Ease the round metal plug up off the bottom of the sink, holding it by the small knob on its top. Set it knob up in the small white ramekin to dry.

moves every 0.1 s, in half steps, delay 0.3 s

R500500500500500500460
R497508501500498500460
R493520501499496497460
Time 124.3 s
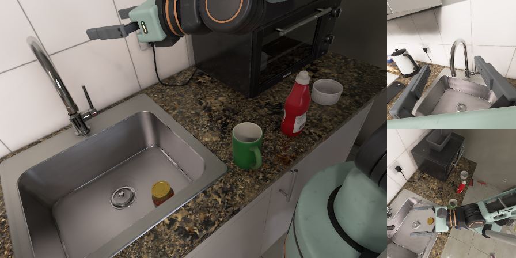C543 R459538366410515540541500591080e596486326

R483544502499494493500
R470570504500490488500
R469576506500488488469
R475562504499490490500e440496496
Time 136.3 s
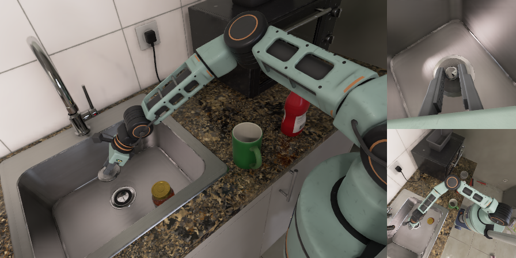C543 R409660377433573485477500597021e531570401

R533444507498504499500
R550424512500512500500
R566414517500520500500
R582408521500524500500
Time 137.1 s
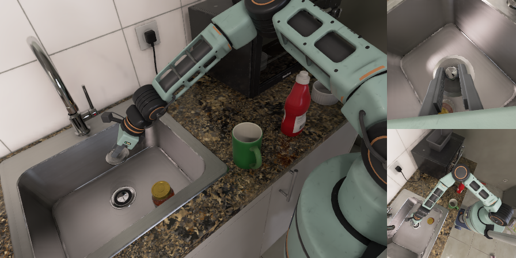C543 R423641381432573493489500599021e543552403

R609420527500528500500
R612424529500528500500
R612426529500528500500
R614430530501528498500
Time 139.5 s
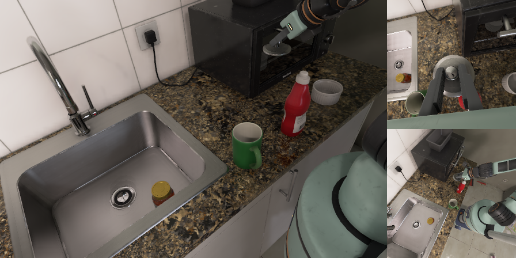C543 R551583419460573555581500559021e652511342

R625528554500530500500e525522468
R621542554500530500500e520524484
R615556553500530500500e518526496
R605572550501528498500e521534512
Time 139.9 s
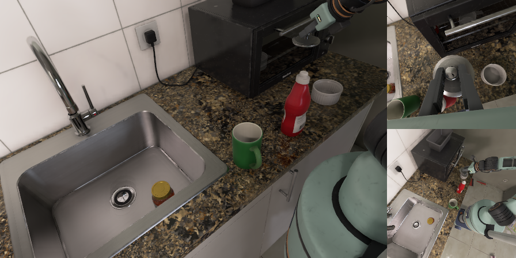C543 R574584428469573561589500545021e660515331

R594584548501528498500e525548528
R581598543501528498500e532568541
R570610539500528500500e537588548
R554618530500528500500e537604553
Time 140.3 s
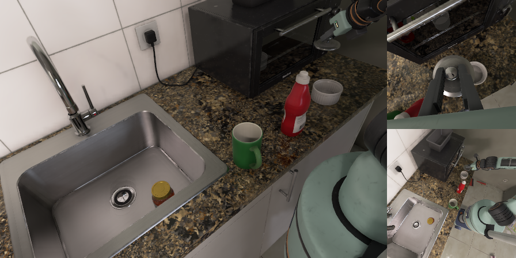C543 R594595438481573565596500528021e664521330

R540620523500528500500e526594556
R524610514501524498500e506560559
R514594508501520498500e495532554
R505568503500512500500e490516542
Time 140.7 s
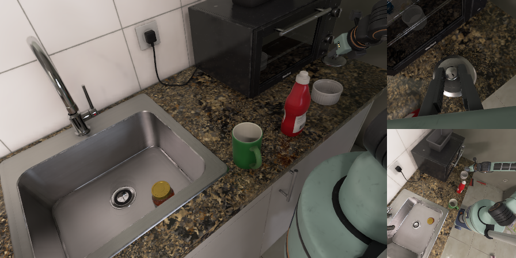C543 R607615444492573568599500511021e670535337

R503548499500508500500e492508530
R501524498
hold
hold
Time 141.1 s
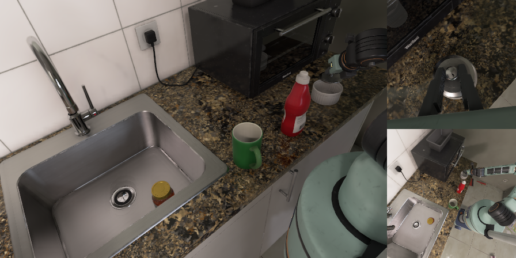C543 R609631446500573568600500500021e671544346

hold
R500510500e497500505
R499522502e495502513
R501540503e495510520
R499550502e498522524
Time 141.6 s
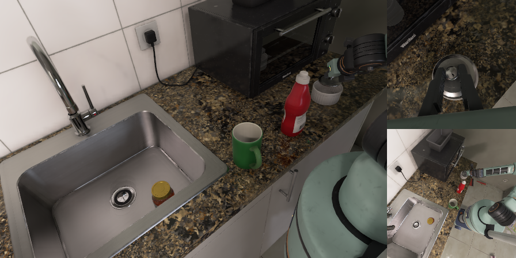C543 R609633446501573568600500499021e670544348

R501554498e499526522
R499550497e496520523
R501540498e496518519
R500532500
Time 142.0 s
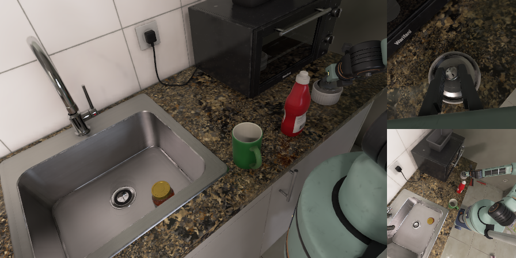C543 R609639446501573568600500499021e669546351

R500524500
R500518500
R498510499
hold
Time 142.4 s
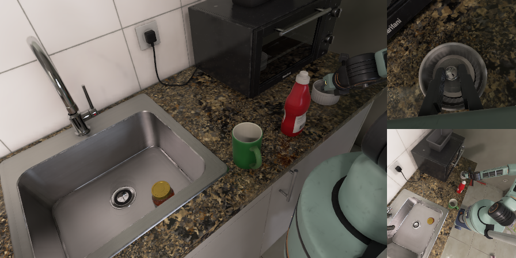C543 R609647446501573568600500499021e669550355

hold
hold
R501500498499500502510
hold
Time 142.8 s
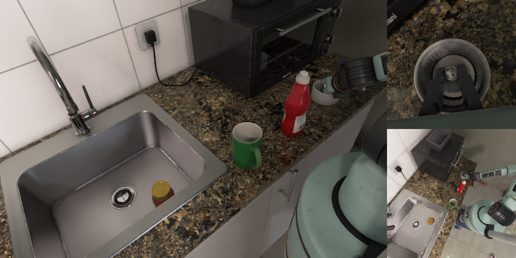C543 R609649446501573568600499499021e669552356

hold
R500500500
hold
hold
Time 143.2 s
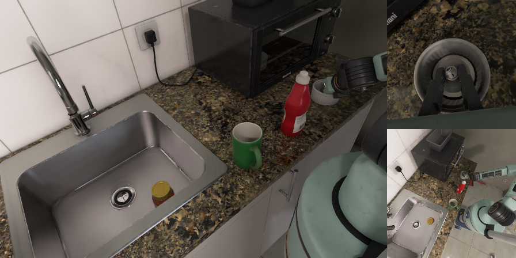C543 R609649446501573568600500499021e669552355

hold
hold
hold
hold
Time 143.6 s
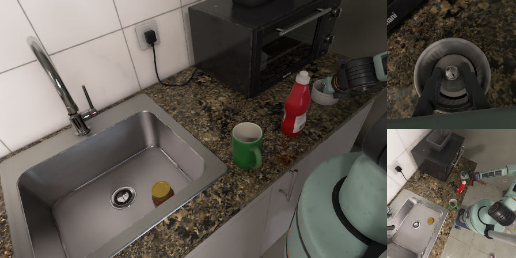C543 R609649446500573568600500500031e669552355

R502490497
R502478492
R499458486
R497440477
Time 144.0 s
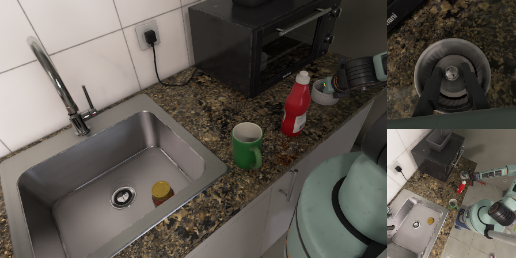C543 R609649446500573568600500499031e669552355

R499420465
R500408454e481400444
R500410452e477398439
R499420456e473408441
